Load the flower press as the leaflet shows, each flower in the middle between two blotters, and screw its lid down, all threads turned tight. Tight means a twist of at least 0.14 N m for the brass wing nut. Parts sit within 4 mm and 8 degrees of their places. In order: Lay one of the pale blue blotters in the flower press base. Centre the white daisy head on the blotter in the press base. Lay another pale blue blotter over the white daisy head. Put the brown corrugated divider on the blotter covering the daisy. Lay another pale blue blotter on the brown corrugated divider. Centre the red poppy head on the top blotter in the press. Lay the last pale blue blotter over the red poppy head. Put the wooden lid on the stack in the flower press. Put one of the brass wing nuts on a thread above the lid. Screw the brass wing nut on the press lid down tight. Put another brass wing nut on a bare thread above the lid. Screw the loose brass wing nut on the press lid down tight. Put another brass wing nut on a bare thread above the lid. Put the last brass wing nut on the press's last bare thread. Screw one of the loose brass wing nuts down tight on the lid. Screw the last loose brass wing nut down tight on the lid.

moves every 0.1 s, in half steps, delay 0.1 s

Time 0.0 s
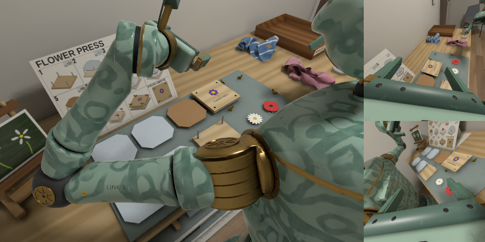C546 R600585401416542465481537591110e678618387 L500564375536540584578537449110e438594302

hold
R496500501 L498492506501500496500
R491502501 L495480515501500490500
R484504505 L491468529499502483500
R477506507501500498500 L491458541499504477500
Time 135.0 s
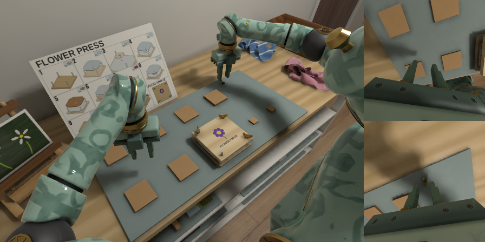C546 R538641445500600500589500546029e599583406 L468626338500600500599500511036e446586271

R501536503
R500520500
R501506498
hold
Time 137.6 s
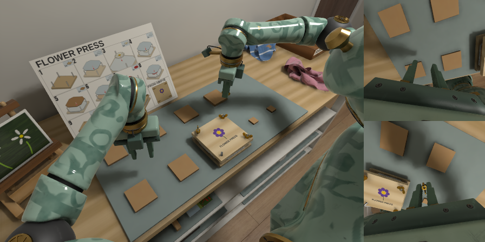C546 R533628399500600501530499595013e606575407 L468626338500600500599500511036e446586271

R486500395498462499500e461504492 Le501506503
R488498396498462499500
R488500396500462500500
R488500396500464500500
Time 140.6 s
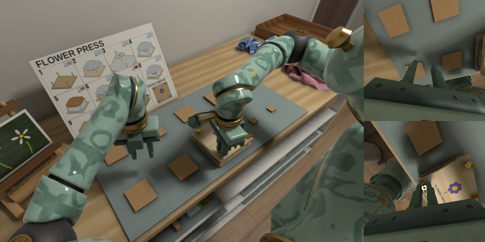C546 R524634344500600500464500593013e575578396 L468626338500600500599500511036e446587271

hold
hold
hold
R500502500
R500506500
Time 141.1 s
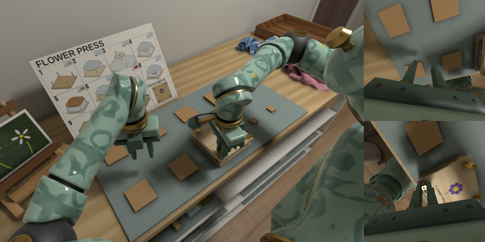C546 R523634344500600500464500593013e575579396 L468626338500600500599500511036e446587271

R500508500
R501506498499500502524
R501504498
hold
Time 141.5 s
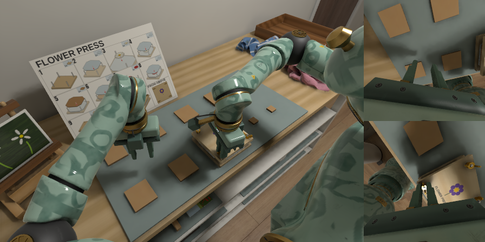C546 R523636344500600500464500593024e575580396 L468626338500600500599500511036e446587271

hold
R502496501
R502482501
R502470501
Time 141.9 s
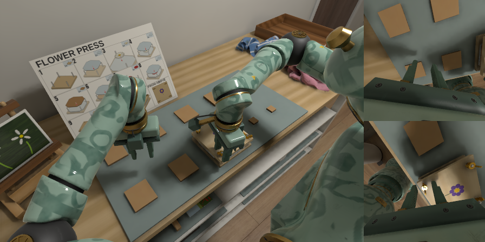C546 R523636344500600499464501593037e575580396 L468626338500600500599500511036e446587271

R501468503499498504500
R502474507495496509494
R502482515490494520500
R502488520485492529500
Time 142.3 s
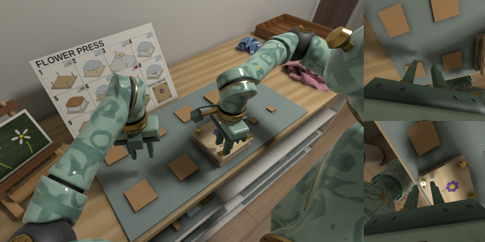C546 R523630345495600497462501592031e578577397 L468626338500600500599500511036e446587271

R506494527484490533500
R507496531481490534500 L504498501
R506498529481490534500e595560525 L512500508
R506498529481490534500e591560516 L528502519499502502500
